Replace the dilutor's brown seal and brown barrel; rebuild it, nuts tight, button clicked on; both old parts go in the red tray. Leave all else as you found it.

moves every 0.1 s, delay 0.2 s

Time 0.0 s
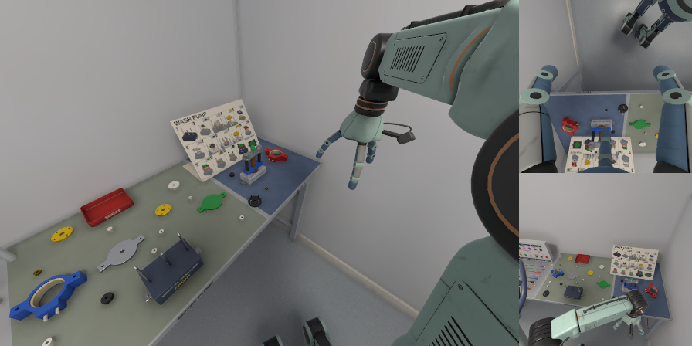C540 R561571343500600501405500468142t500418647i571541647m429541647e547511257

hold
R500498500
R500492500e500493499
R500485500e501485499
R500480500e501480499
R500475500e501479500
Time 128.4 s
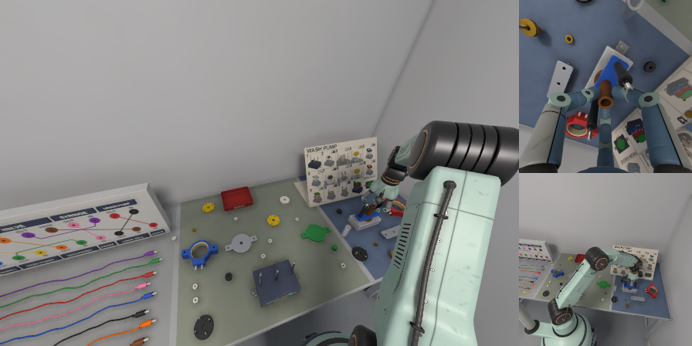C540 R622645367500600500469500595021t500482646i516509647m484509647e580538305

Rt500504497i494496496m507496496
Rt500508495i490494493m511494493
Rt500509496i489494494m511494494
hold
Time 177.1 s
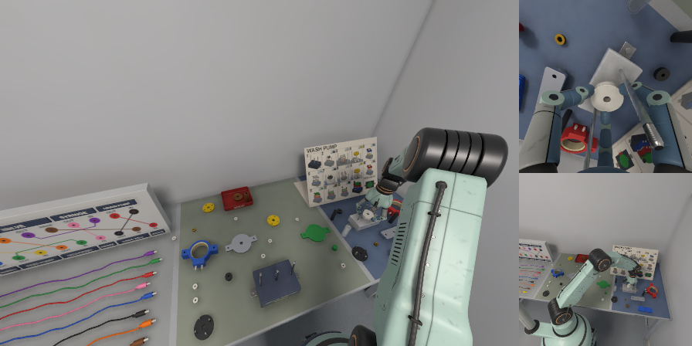C540 R622657366501600500469500595042t500473647i526515647m474515646e582543309

R500507500
R500507500
R500508500
R500509500
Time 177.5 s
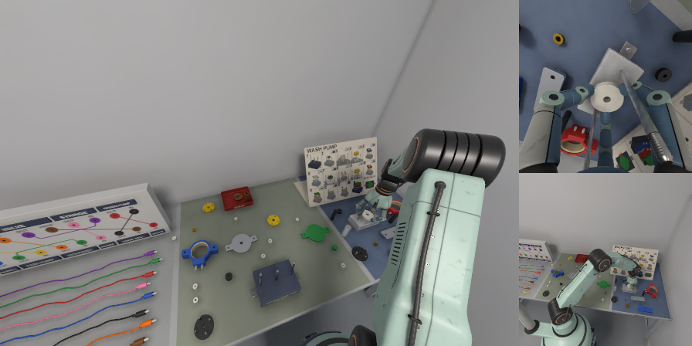C540 R623658366501600500469500595042t500473646i526515646m474515646e583544309

R500510500
R499510500i485492494m511493496
hold
hold
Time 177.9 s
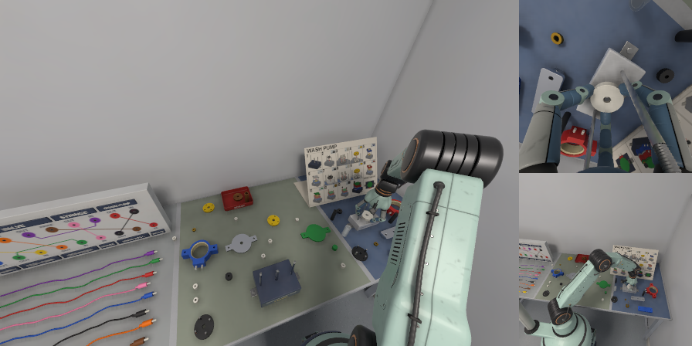C540 R623659367501600501469500595042t500473646i526515646m475515645e583544310

hold
R500503500t500506498i493496498m506497499
R500499500t500499500i500500501m501500500
Rt500498500i502501500m498501500
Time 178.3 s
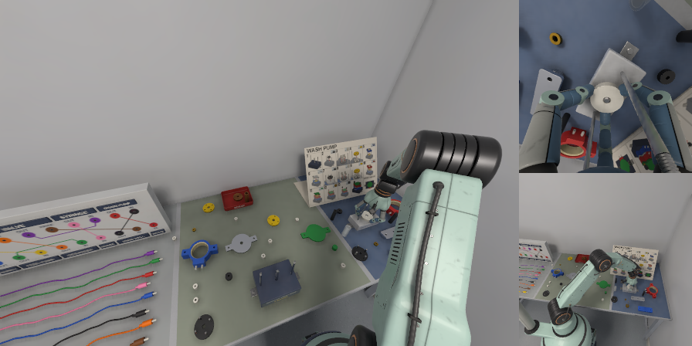C540 R622660367501600500469500595042t500473646i525515646m474515645e583545310

R500500501t500496500i503502500m497502500
R499497501t500492500i505503500m494503500
R499493501t500492500i505503500m494504501
R499491501t500495500i503501500m498501501
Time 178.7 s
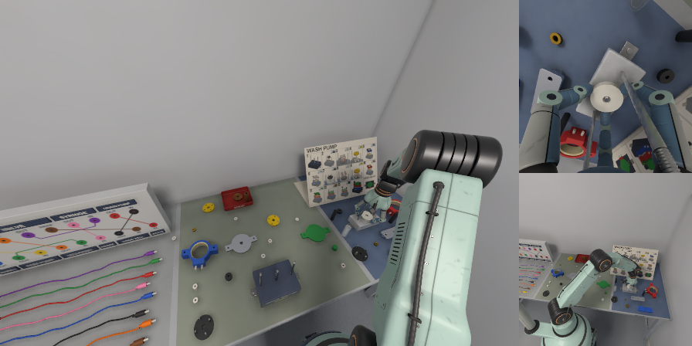C540 R622660367500600500469500595048t500470647i528517646m471516646e583545310

R500491501
R500494500
Rm501500500
R500500500
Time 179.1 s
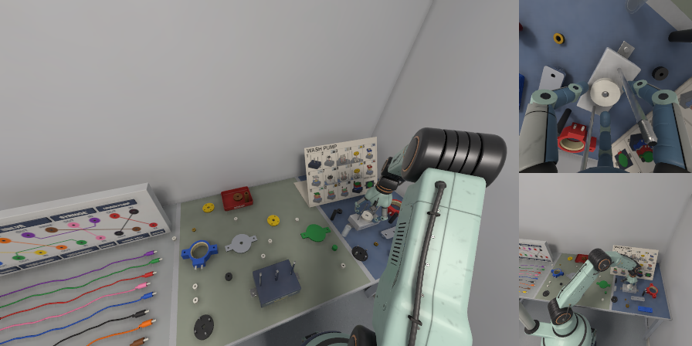C540 R622656367501600500469500595058t500463647i532518646m468518646e582543309

hold
Rt500506500i495497500m505497500
Rt500512500i490494500m510494500
Rt500512500i490494500m510494500
Rt500512500i490494500m510494500
Rt500505500i490494500m510495500
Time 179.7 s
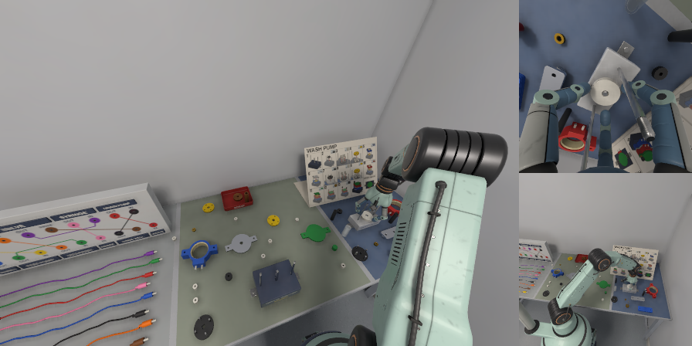C540 R622656367501600500469500595048t500469647i528516647m472516647e582543308

Rt500505500i496498500m504498500
Rt500504500i495497500m505497500
Rt500504498i497498498m503498498
Rt500502500i498499500m502499500
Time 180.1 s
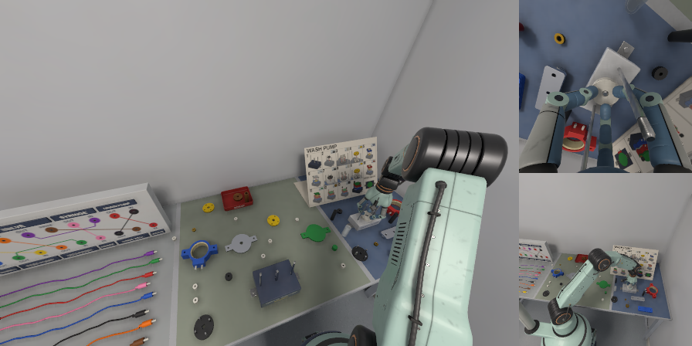C540 R622656367501600500469500595024t500480647i517510647m483510647e582543308

Rt500504499i495497498m505497498
Rt500507498i491495496m509495496
Rt500501499i498499499m502499499
Rt500497501i503502502m497502502
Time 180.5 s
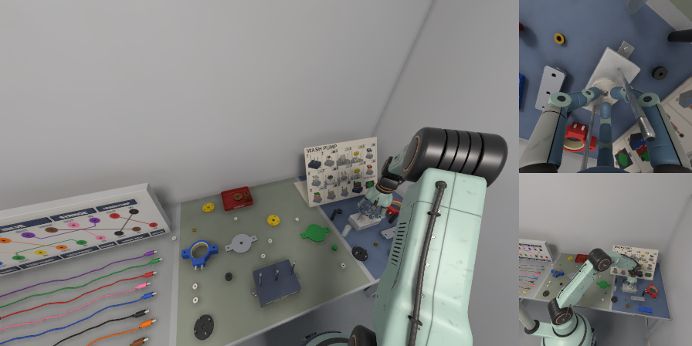C540 R622656367501600500469500595015t500484646i513508646m487508646e582543308

Rt500496502
Rm496502502
hold
hold
